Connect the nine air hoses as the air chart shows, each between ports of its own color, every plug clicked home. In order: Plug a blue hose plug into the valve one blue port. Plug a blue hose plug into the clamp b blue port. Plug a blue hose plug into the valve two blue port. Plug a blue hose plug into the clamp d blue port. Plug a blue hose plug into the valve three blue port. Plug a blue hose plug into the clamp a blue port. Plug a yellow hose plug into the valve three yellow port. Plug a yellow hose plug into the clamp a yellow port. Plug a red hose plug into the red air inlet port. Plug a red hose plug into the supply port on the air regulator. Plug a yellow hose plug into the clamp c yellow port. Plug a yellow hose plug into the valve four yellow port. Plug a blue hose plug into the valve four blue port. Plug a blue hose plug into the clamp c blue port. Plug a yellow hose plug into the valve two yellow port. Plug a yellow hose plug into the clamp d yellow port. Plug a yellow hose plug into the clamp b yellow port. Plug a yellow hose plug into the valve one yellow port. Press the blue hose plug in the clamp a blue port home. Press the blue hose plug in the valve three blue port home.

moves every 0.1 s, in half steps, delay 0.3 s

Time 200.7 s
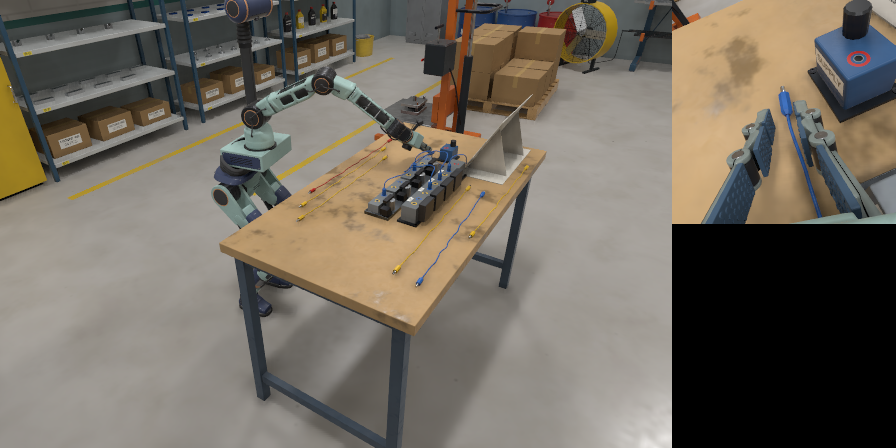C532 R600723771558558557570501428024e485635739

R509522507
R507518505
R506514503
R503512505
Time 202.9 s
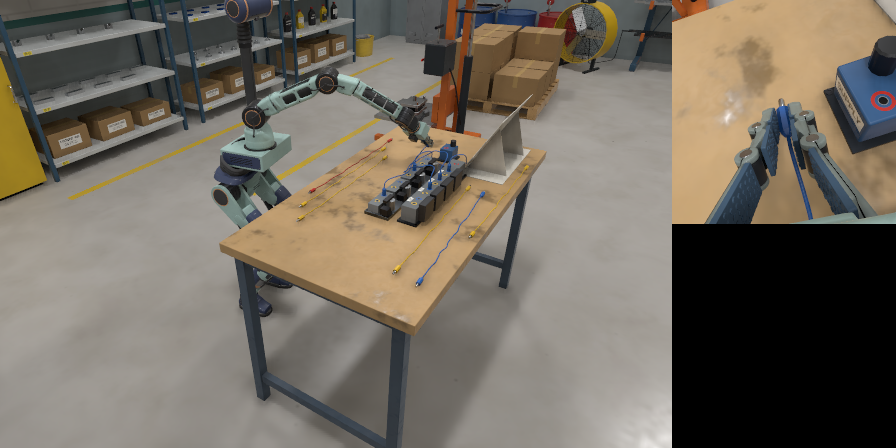C532 R602716777548567557578497438013e488637748

R463424506472474500500
R461424506472476498500
R463426504470478497500
R465428505470478495500
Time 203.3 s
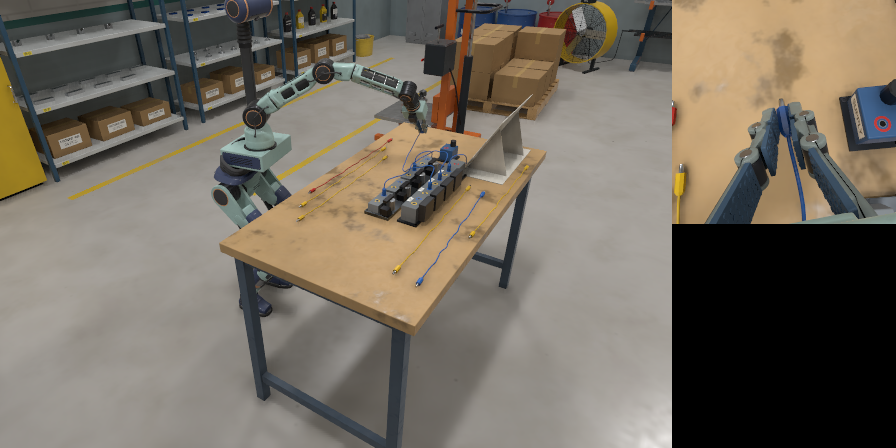C532 R594700779534578552590489457013e485629755

R465426503468478495500
R464428500466480497500
R464428498466482497500
R466428497466482497500
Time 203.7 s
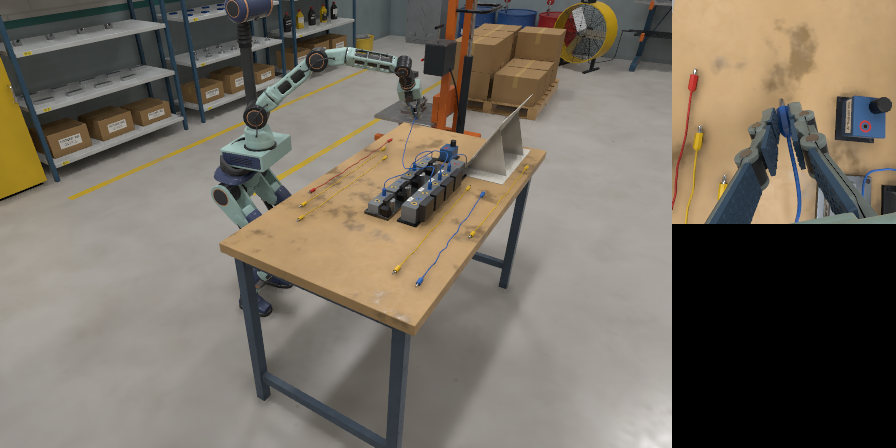C532 R585684780530587538595479476013e478619761

R467428491468482499500
R470432483468484499500
R474442470468484499500
R482458459467484501500
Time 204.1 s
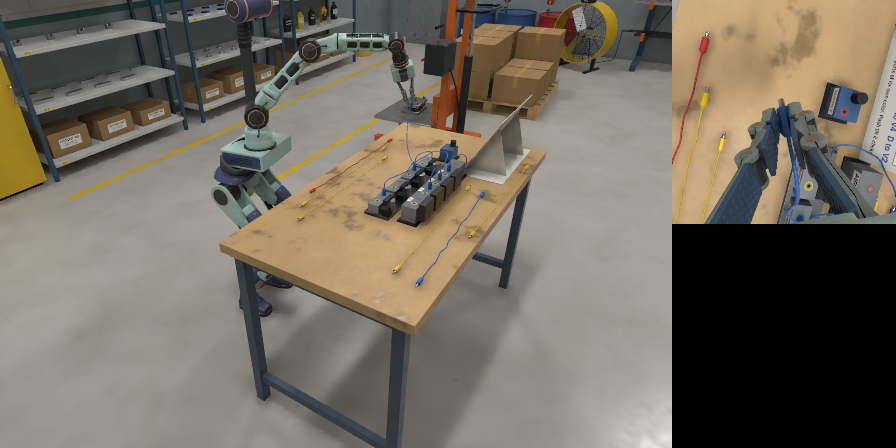C532 R578668779528594519596472496013e471611769

R498488445467482503500
R513520439467482505500
R523544443467482505500
R528556452469480505500
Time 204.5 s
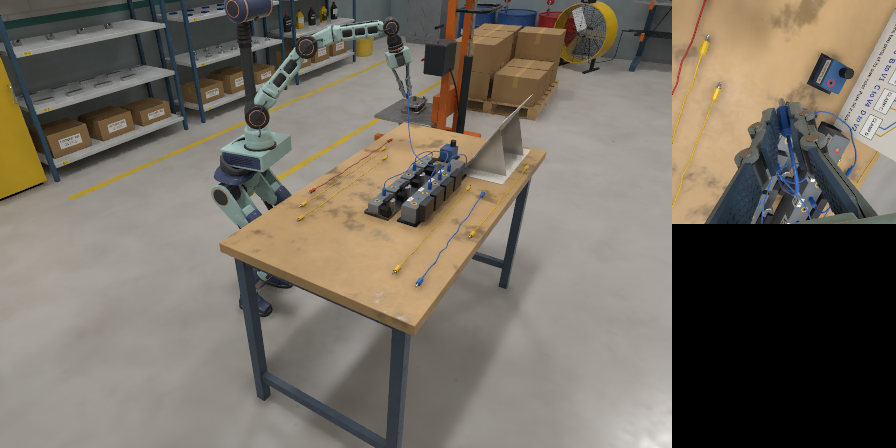C532 R573656771528596499595473515013e467608772

R529562456471478504500
R531568458471476504500
R530570460471474504500
R532574462473474502500e513520518
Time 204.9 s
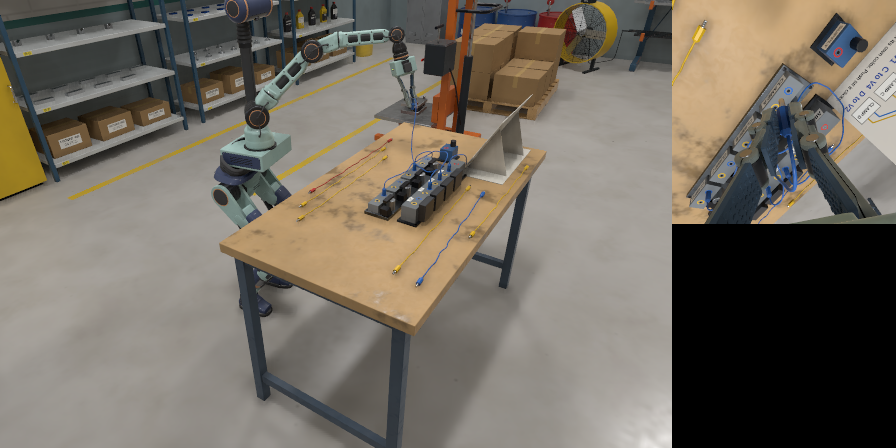C532 R578667760525595480592483535013e473613774

R534576465476472500500
R531578466480470499500
R529582468483468495500
R527582472485468494500
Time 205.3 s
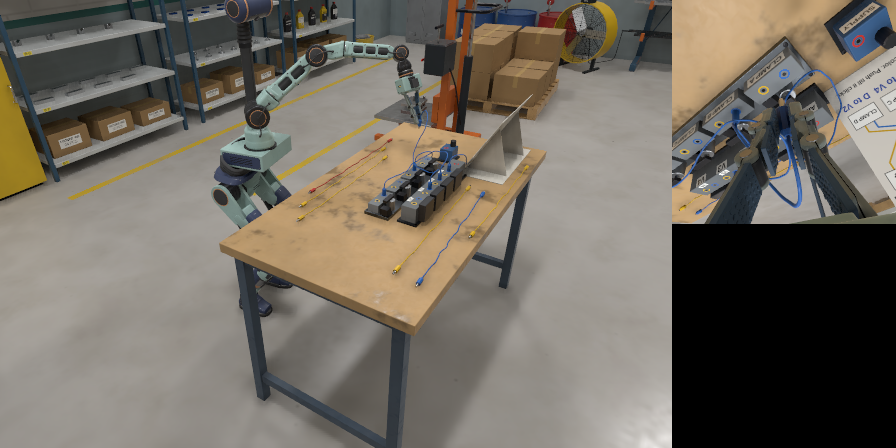C532 R585683751528590466584494554013e477619777

R523576479489472492500
R519568485493480493500
R509546491497490495500
R503528496
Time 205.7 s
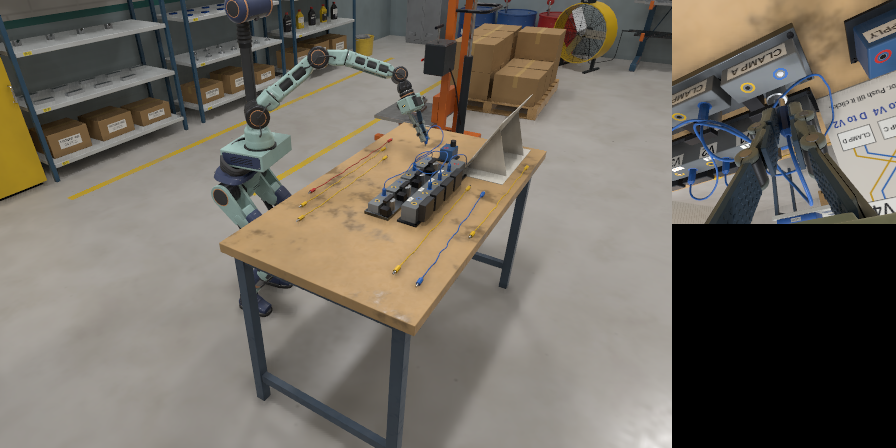C532 R591701744539584462569501573013e479621778

R500512500
hold
hold
R500500500
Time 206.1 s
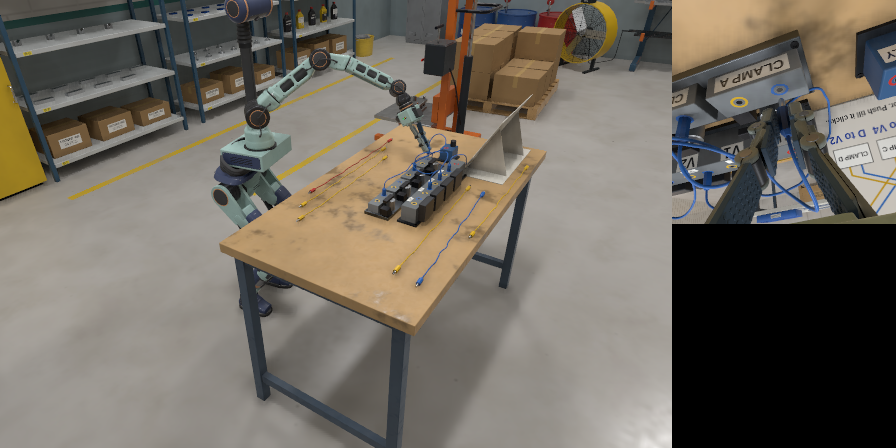C532 R593710742544582463564501577013e480623778

R498504500
R498508502502500500500
R498508502
R500508500
R500510500
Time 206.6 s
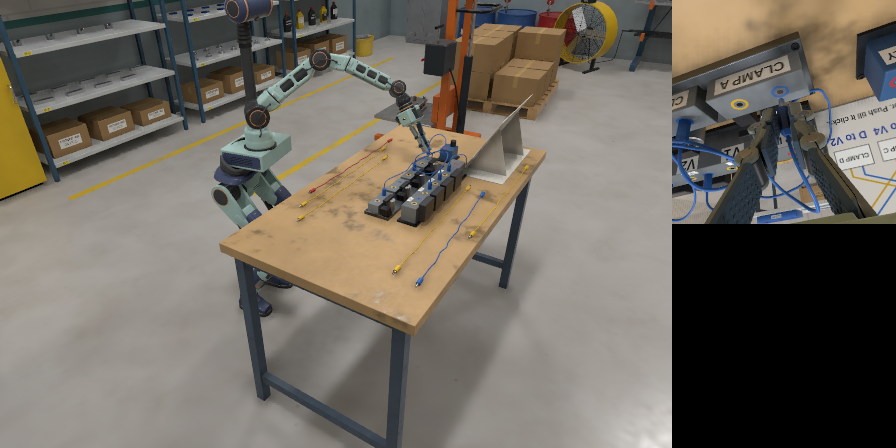C532 R593710742544582463564501577013e480623778

R500510500
R500510500
R500512500
R500512500
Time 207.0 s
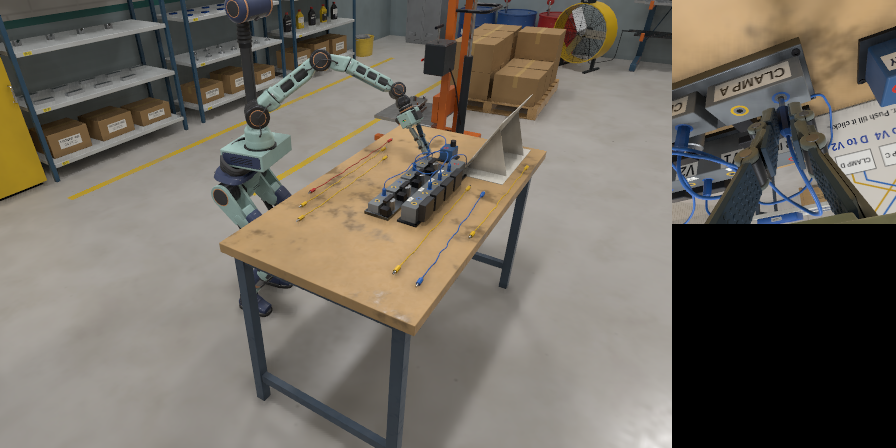C532 R593712742544582463564500577013e481624777

R498514500
R498516500
R500520500
R500518502
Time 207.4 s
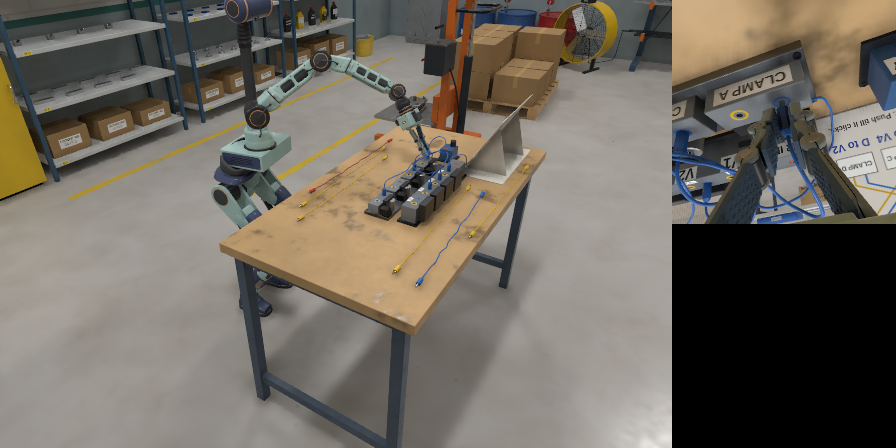C532 R593714742544582463564500577013e481624778

R500522502
R500526500
R500530500502498502500
R500528500
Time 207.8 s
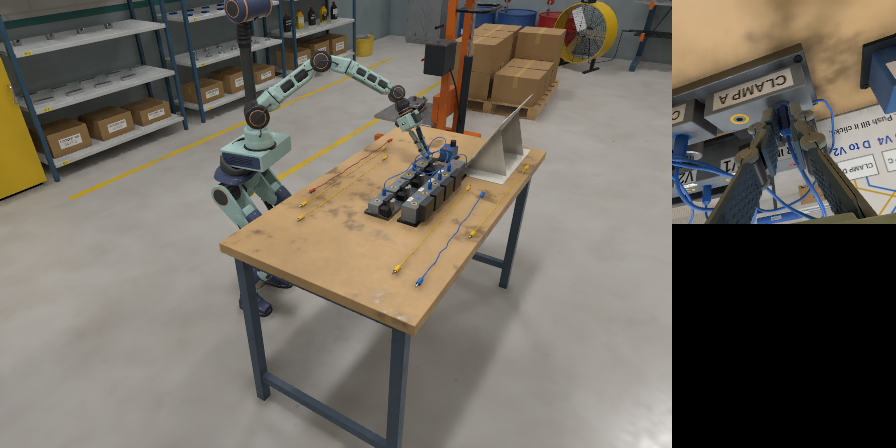C532 R593715742545581463564500577013e482625778

R500532502
R500536502
R500542502
R502506500502500502500
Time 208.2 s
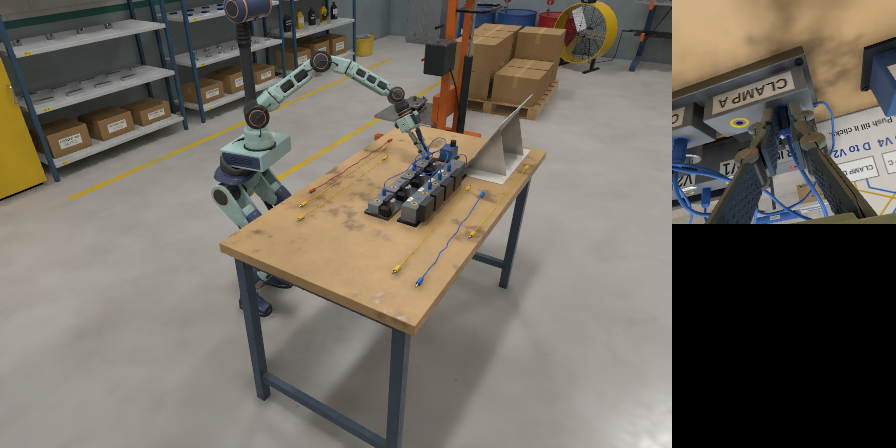C532 R593716742546581463563500577013e482625778

hold
hold
hold
hold
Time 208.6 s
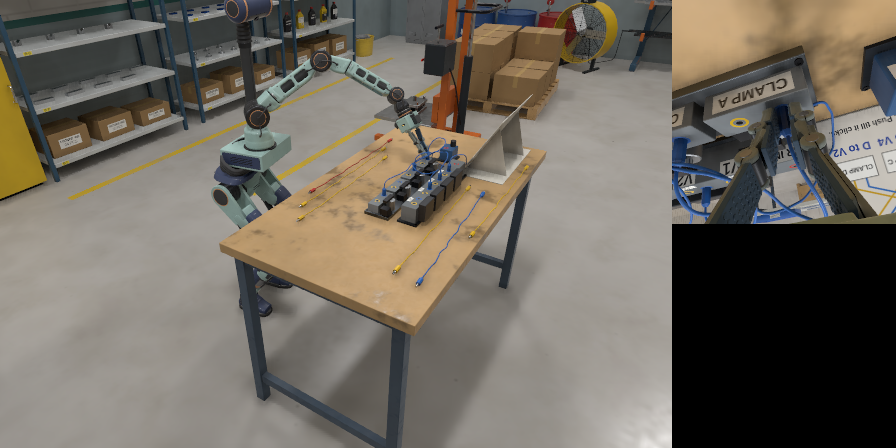C532 R593716742546581463563500577013e481625779

hold
R502502500500500500500
hold
hold
hold
R500500500
hold
hold
hold
R500500500500500500516
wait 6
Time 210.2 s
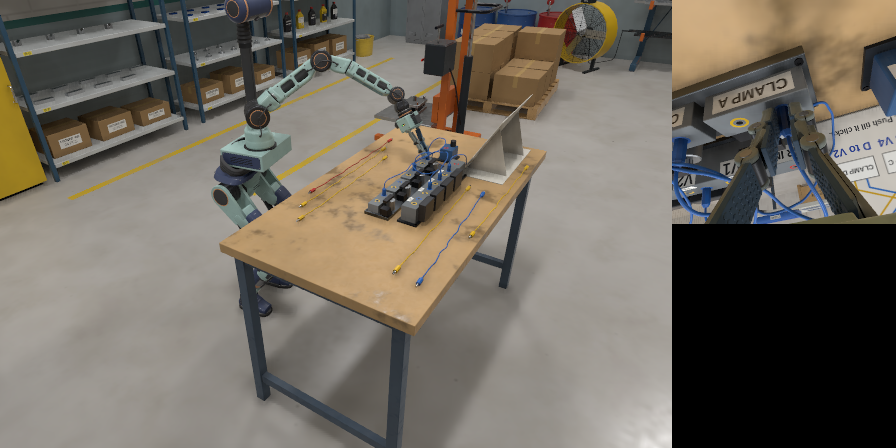C532 R593716742546581463564500577013e481625779

hold
R500498500
R493488505501498504500
R482474509503496507500
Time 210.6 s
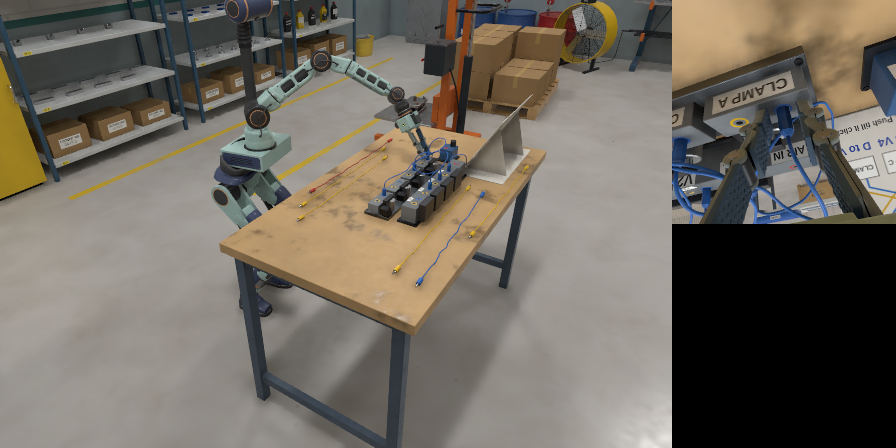C532 R593716742545581463564500577029e481625779

R466460509507490509500
R453452505510484514500
R439460489513480520500
R432474479515476523500
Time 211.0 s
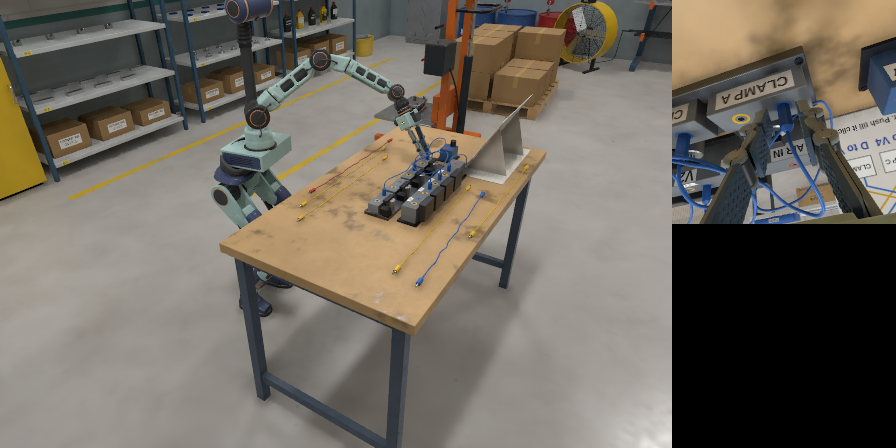C532 R591714743544582464562500578029e480622778

R430484471515474523500
R428490467512474524500
R425496462512474526500
R425498458512474526500
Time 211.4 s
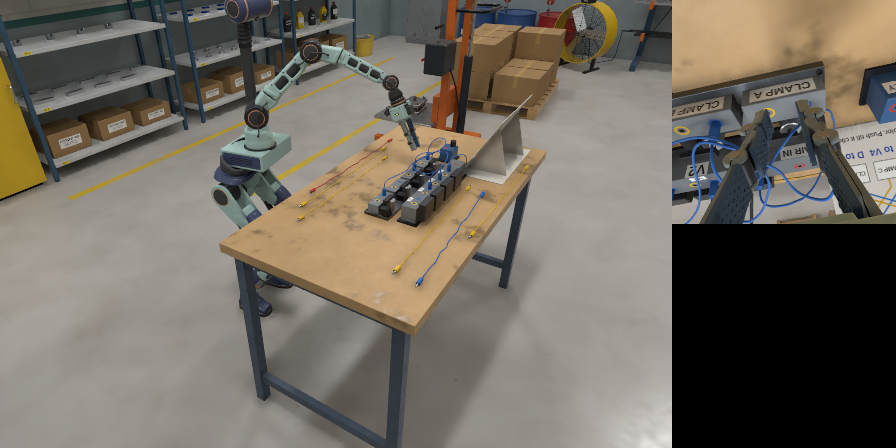C532 R579705741537590478550500587029e471611766

R426498454510474526500
R426500452508474528500
R427504448506474527500
R428506444504474529500
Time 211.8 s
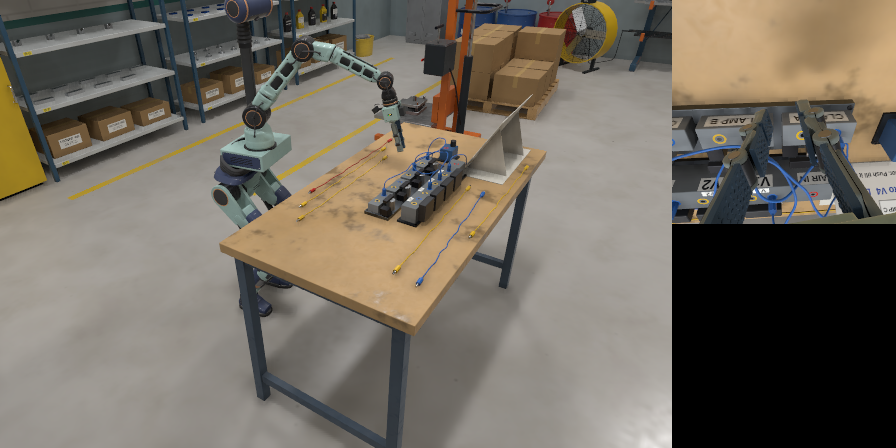C532 R563703733524597492531500595029e465606754

R428506442504474529500
R428506440504474529500
R429506438502474527500
R432506441498474526500
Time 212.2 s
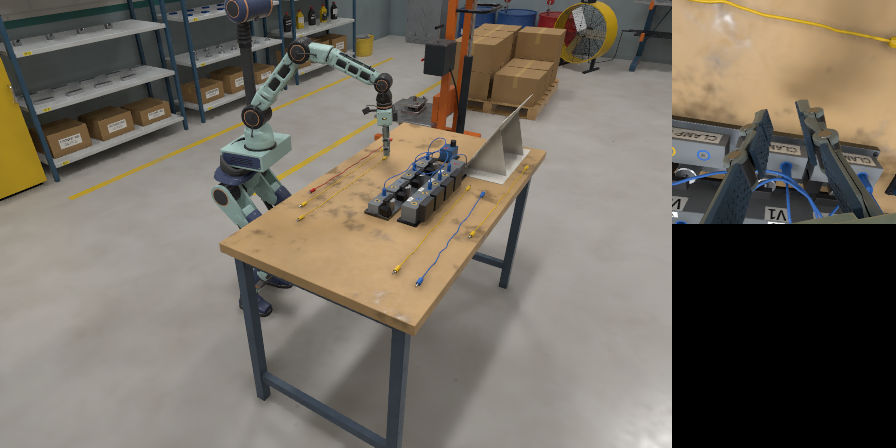C532 R547704722505600500512500599029e463607746

R432508441496474528500
R432508439496474528500
R432508439496474526500
R433508437494474525500
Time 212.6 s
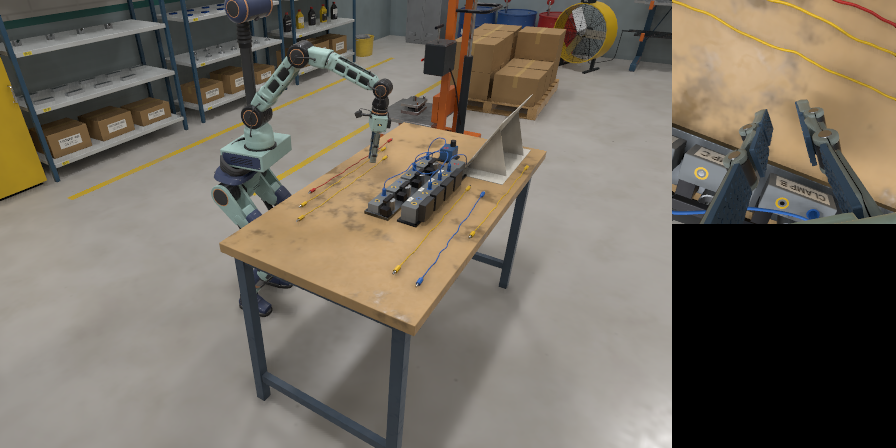C532 R531705709486599500492499600029e463609740

R434508439492474525500
R436508442490474525500
R436508442490472525500
R438508442488472524500
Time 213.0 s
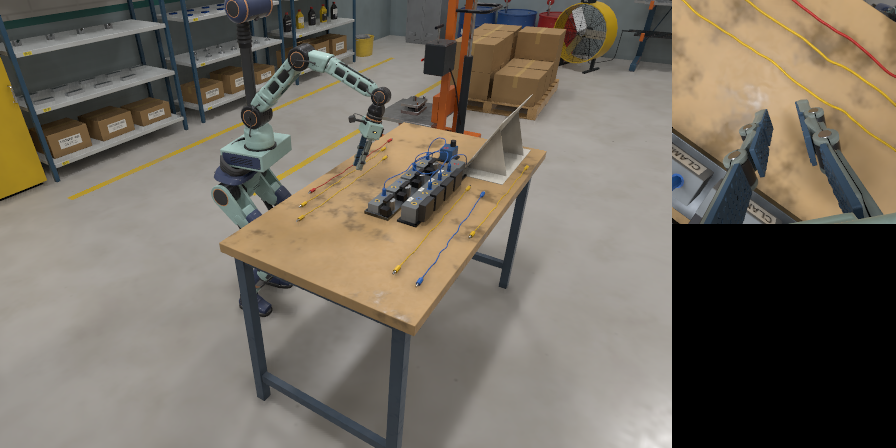C532 R517707696468594492472499596029e464611736

R440508442488474523500
R441510446487474520500
R443512447485472520500
R443512447485472520500
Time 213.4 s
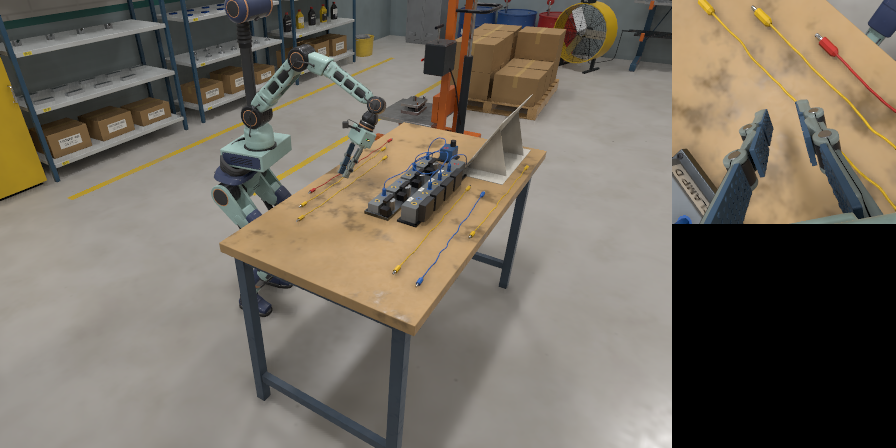C532 R502709683454586477453498588029e464611736

R447514449485472518500
R449518450483472518500
R453520452481472515500
R456524457484474514500
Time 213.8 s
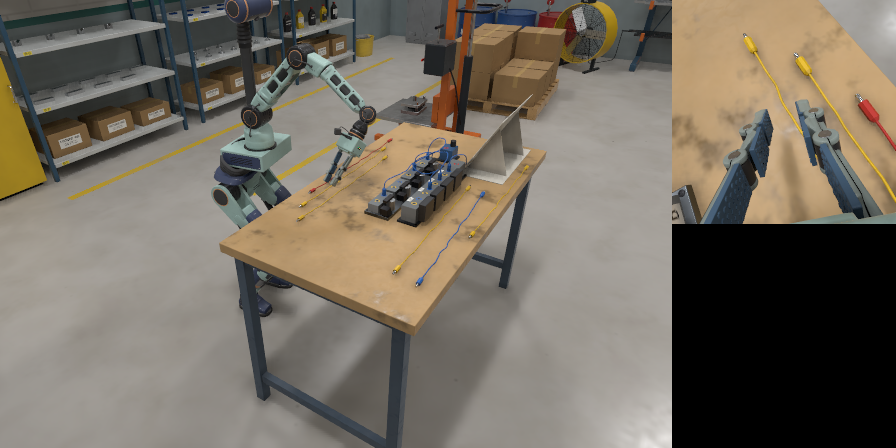C532 R489711670448575459436498577029e463610737

R461528464486480510500
R470530471491486507500
R481526481495492503500
R490518488
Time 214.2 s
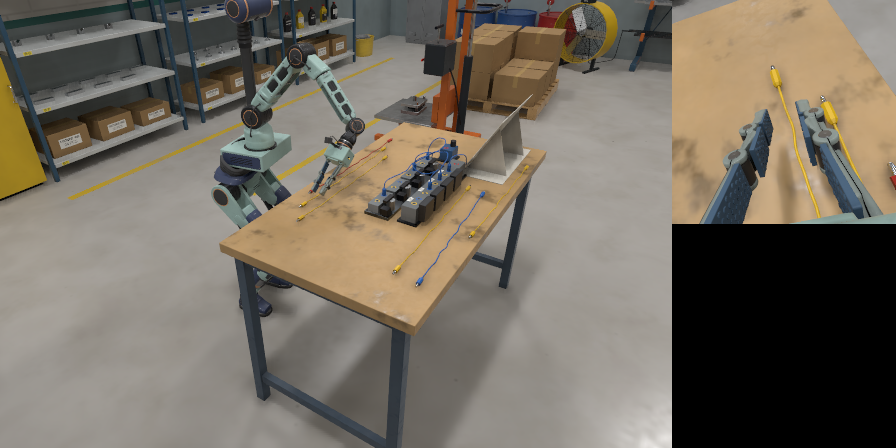C532 R478716659450562439422498562029e464610739

R495510495
hold
R500500500
hold
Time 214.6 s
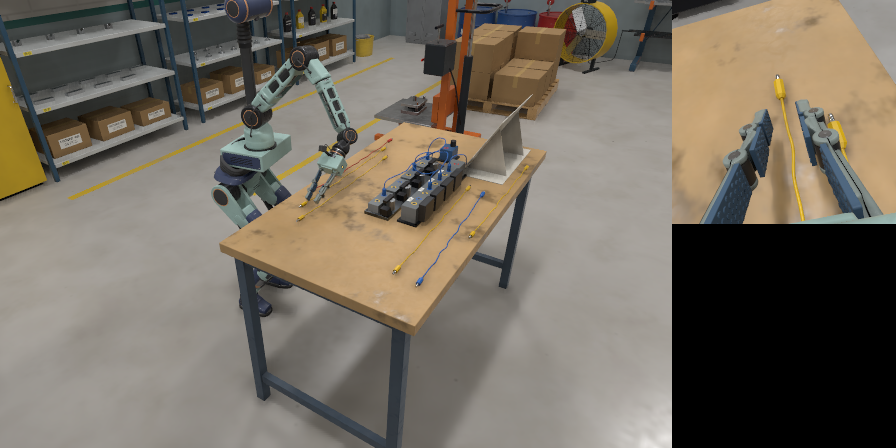C532 R473721655452557433418498557029e466612738

R498500498500500500495
R489504482498500500500
R479506466
R473508453
R469508451498502498500
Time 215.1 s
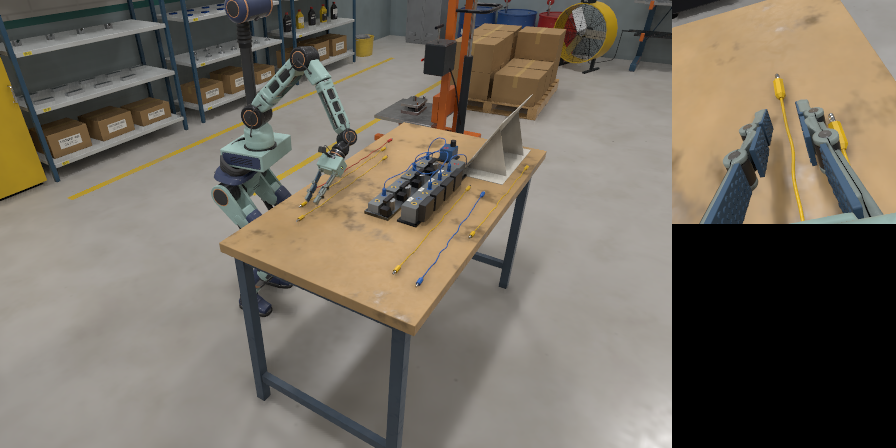C532 R473721654453558433418498557029e466612738

R474514460
R482522471
R489524482
R491524491
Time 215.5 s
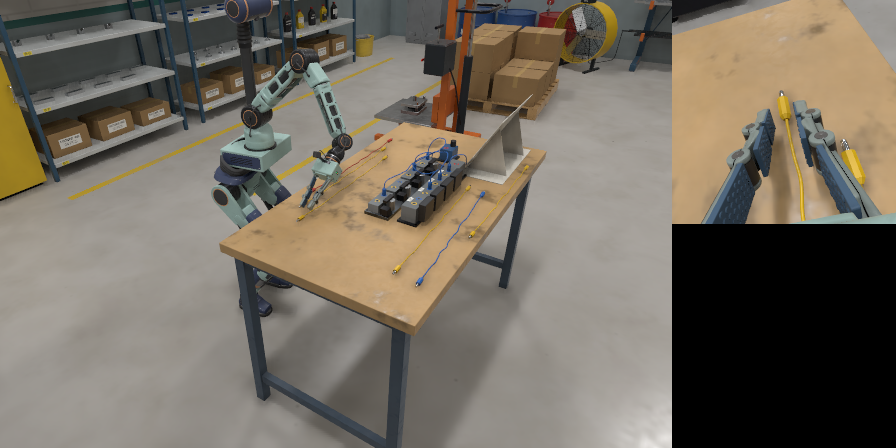C532 R467723645452557433418499558024e466614733

R497516493
R499510496
R498506498
hold
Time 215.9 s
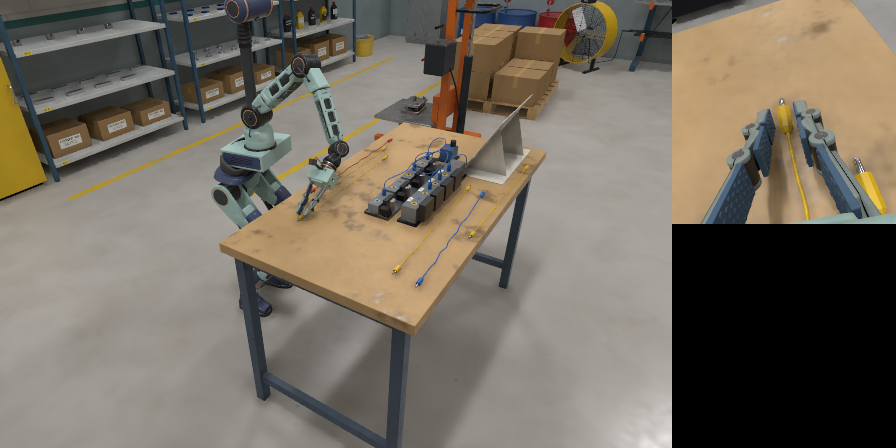C532 R464728640452557433419500558024e468618730

hold
R500500500500500498476
hold
hold
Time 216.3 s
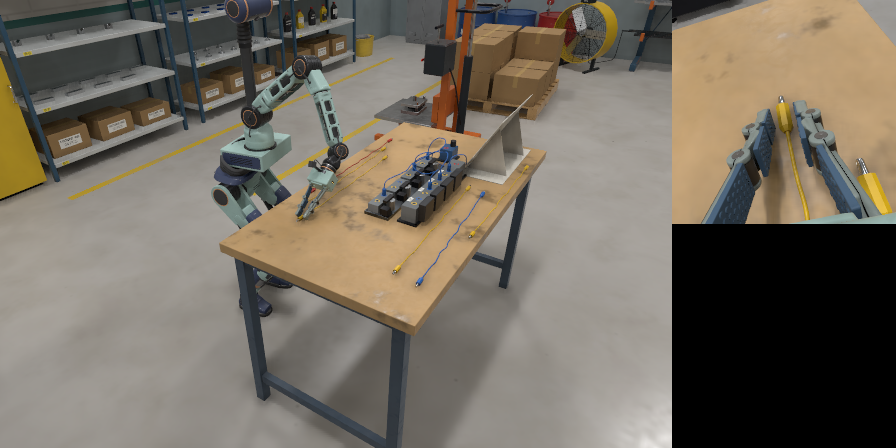C532 R464730640452557433418500558024e469619729

hold
hold
hold
hold
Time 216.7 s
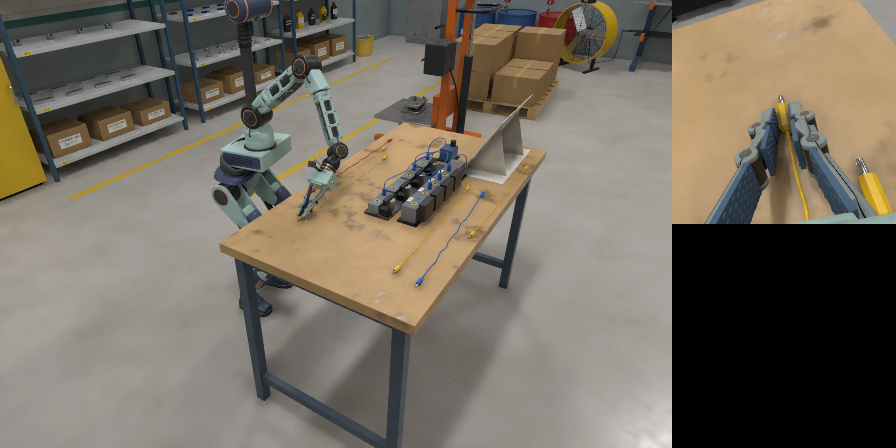C532 R464730640453557433418501558013e468618729

hold
R500488500504502499500
R504476501509508495500
R512462502514514490500
R522454501519520485500
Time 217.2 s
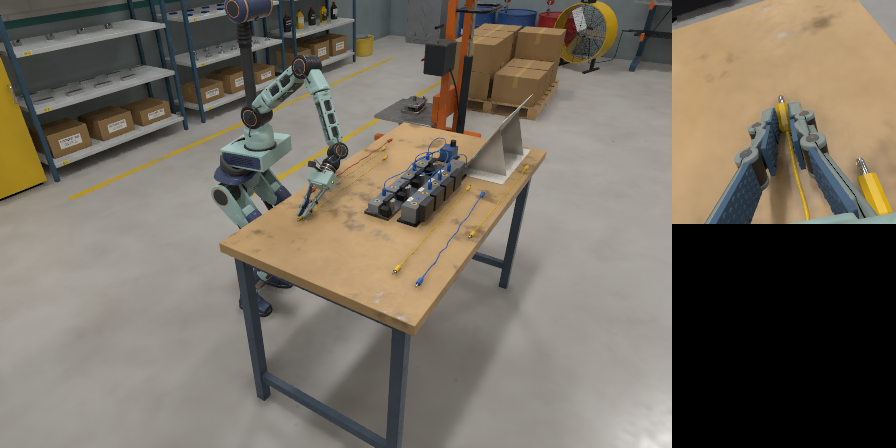C532 R464729640453558433418500558013e468618729

R530452505521522481500
R538456506519522481500
R544456505519522481500
R546456505519524479500
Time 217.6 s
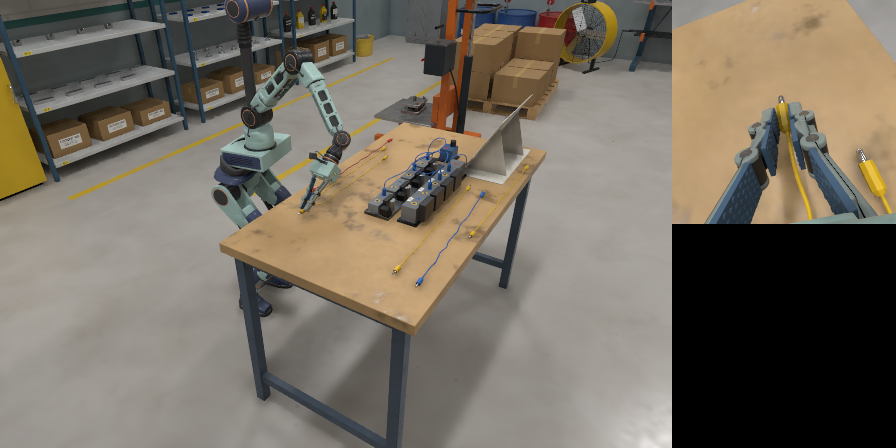C532 R468721640451569446426500567013e461613727

R546458505518524476500
R548460505516522476500
R554458506514522476500
R555460509514522476500
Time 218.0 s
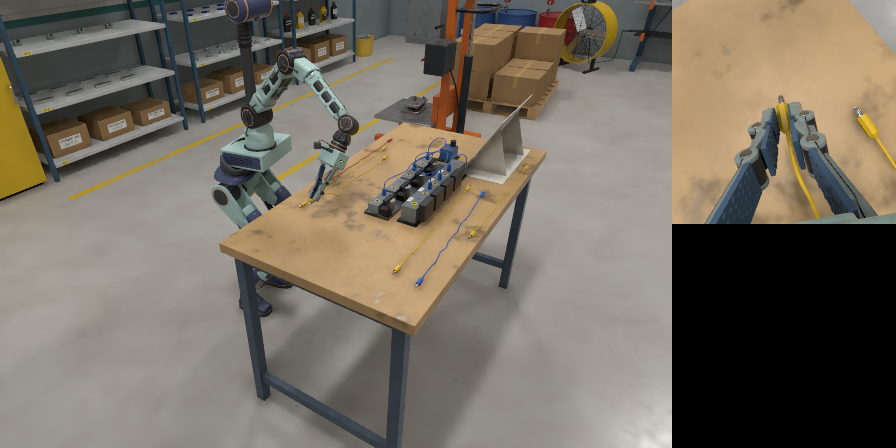C532 R477711642456583466439500579013e455611723

R558460507512522476500
R560460507512522474500
R564464508512524474500
R565466510510522473500
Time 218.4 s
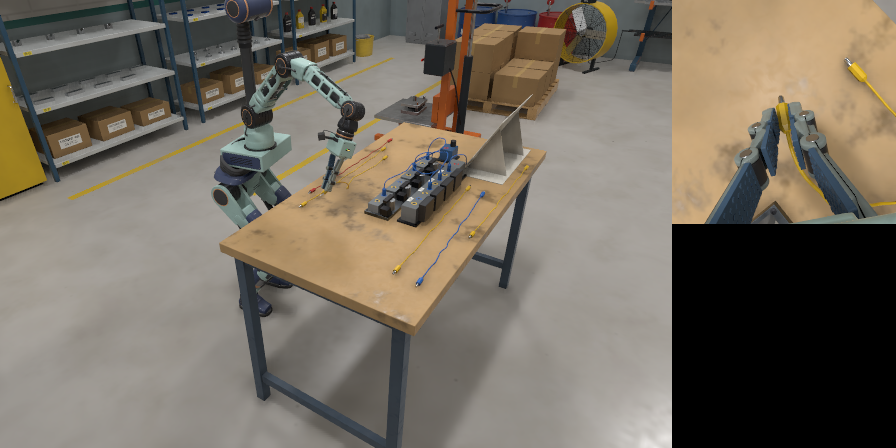C532 R489701643468593482453501588013e453613718

R569466511508522473500
R573466511506522473500
R577468510506522473500
R581472512507524471500
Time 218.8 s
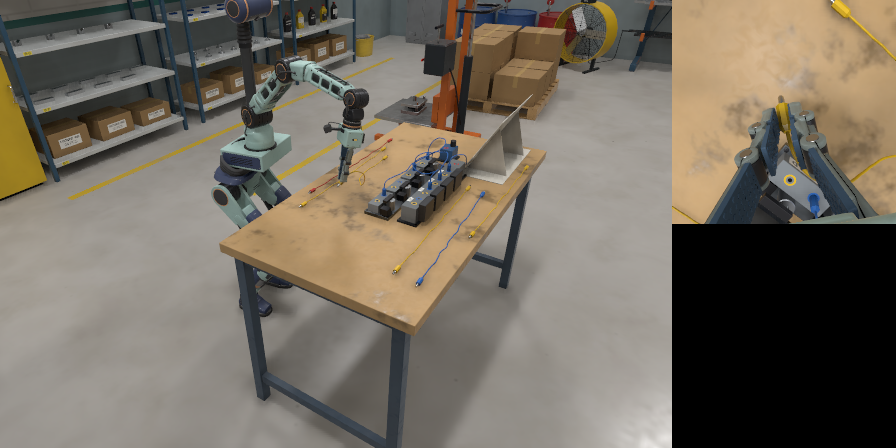C532 R503693645485599494469501595013e453616714

R583476511505522470500
R587478511503522470500
R591486512502522472500
R595492513500524472500
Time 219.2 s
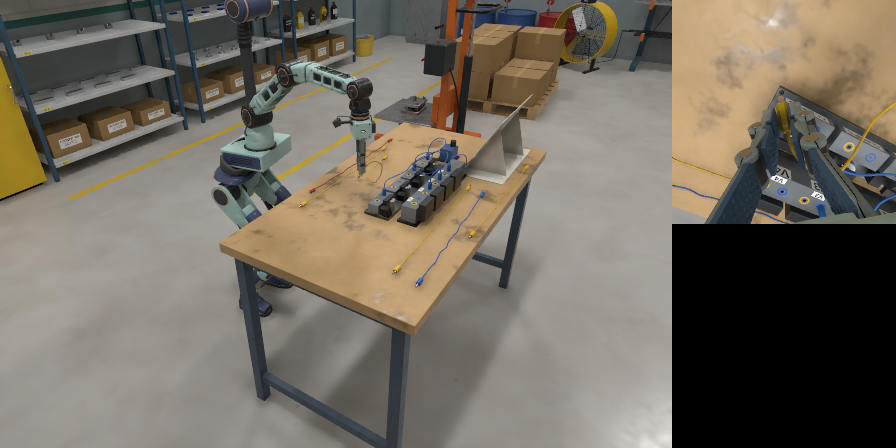C532 R521686648506600499487501599013e455620711

R599502511498524471500
R601510512498524471500
R600522507496522471500
R598532505494522471500
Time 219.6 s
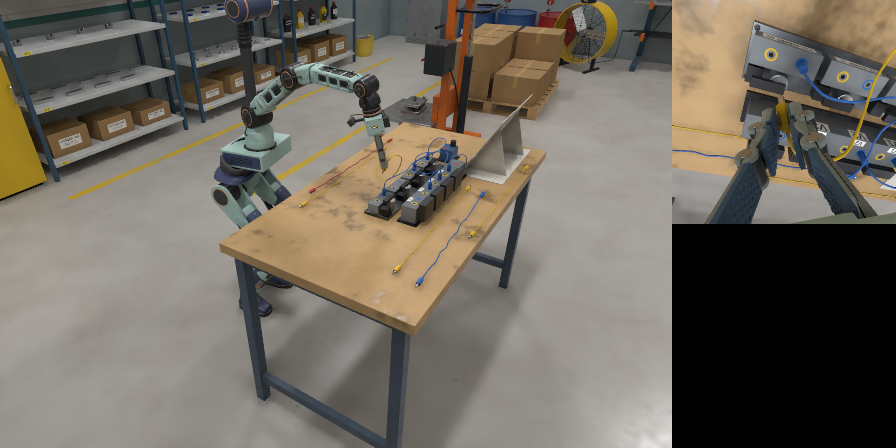C532 R541683651526596498505501600013e458622711

R587544503494522473500
R578556504494522475500
R557560501493516481500
R538556502494510487500
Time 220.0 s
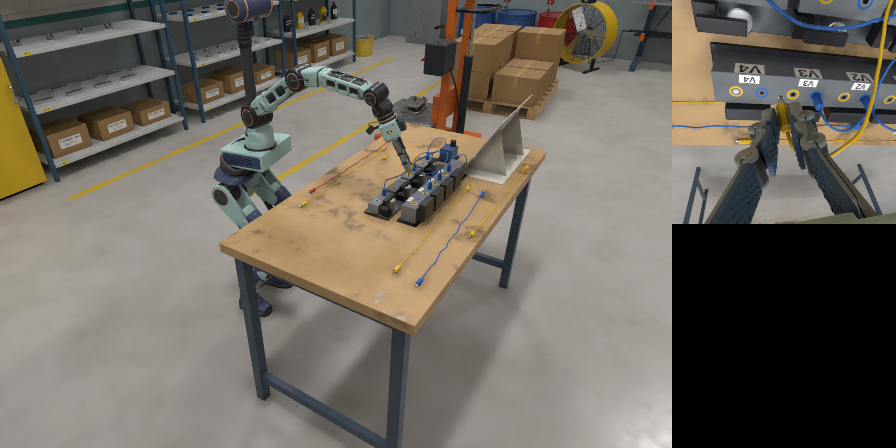C532 R563689653545589490522500598013e463624714

R518542501
R506526501498502498500
R500512500
hold
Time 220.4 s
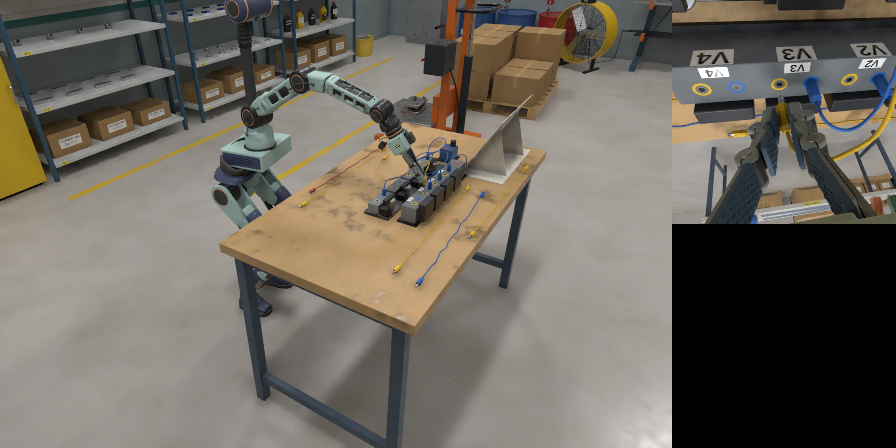C532 R575701653553582482533500595013e467626716

hold
R500500500
hold
R502504498
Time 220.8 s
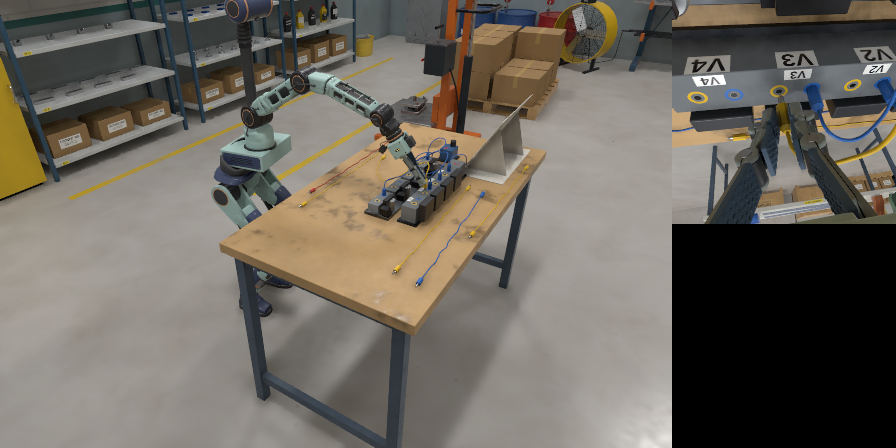C532 R575703653554582481533500594013e467627716

R505506497
R503508496
R500506498
R500506500
R500510500
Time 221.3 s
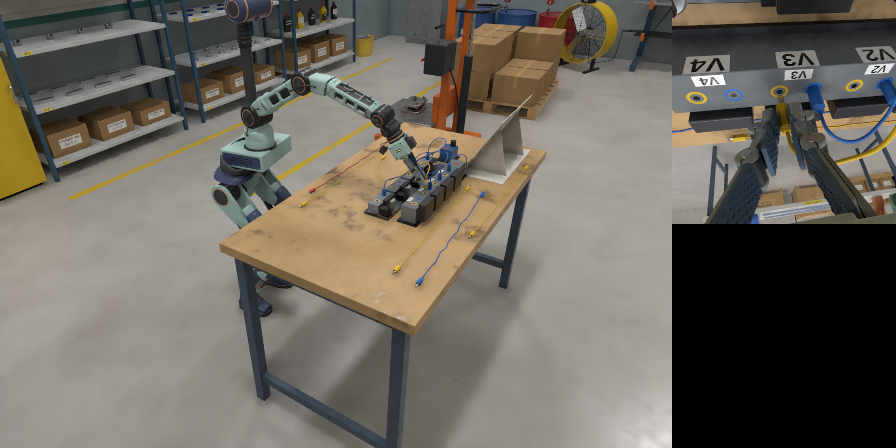C532 R576704653554582481533500594013e468628716

R500512500
R500512500
R500514500
R500516500
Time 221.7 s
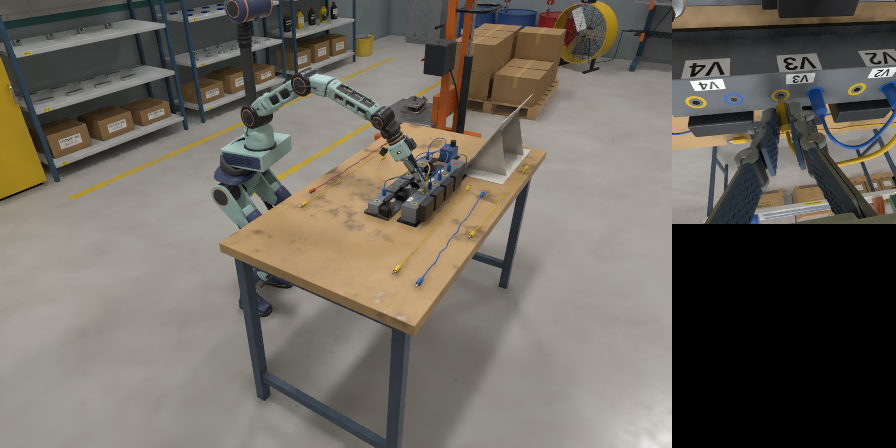C532 R576706652554582481533500594013e468629715

R500516500
R500518498
R500520498
R500524498
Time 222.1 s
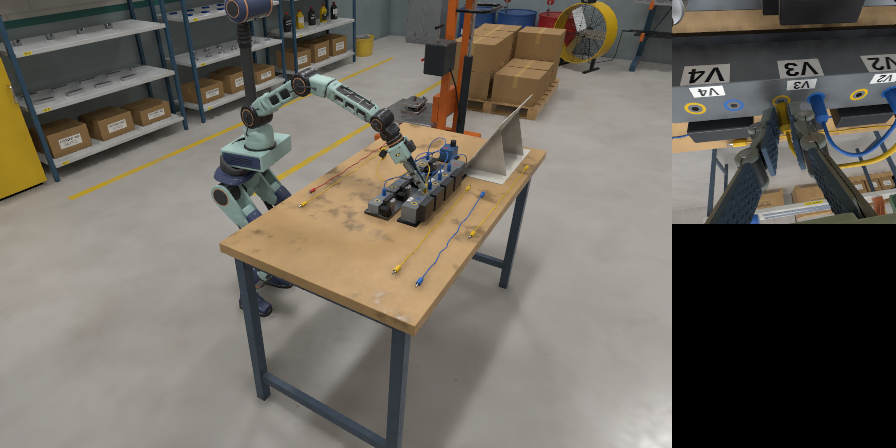C532 R575708653554582481533500594013e468629715

R500528500
R500530500502500502500
R500532500
R500532500
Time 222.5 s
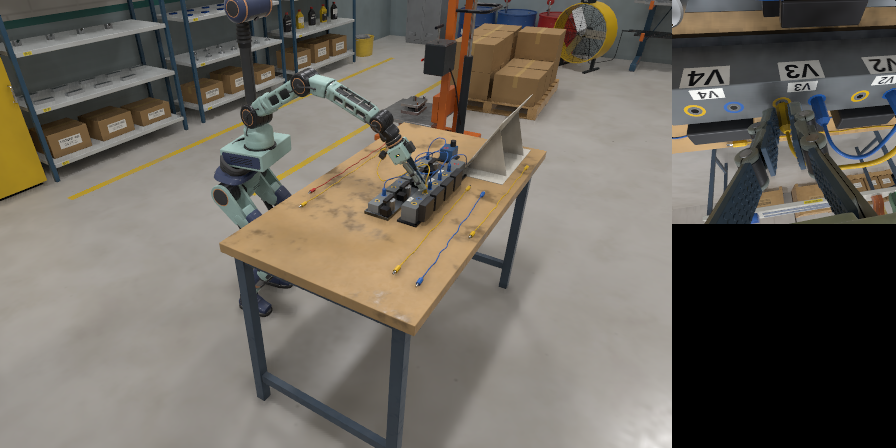C532 R575708653555581480533500594013e468629715

R502538500
R502542500
R505506497500500500500
R502506498501500504500
